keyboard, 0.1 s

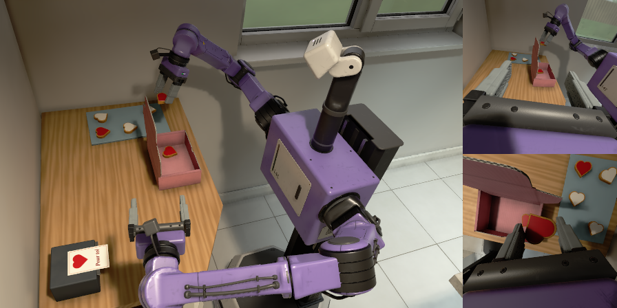R -153 746 1062, -33 91 -26, -66 -3 75, 56. L -91 657 516, -18 7 98, 98 0 18, 94. Base. Camera 971, 7 68 73, 99 -11 0

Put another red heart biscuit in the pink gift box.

R> d9 f11 s15 q4 x2
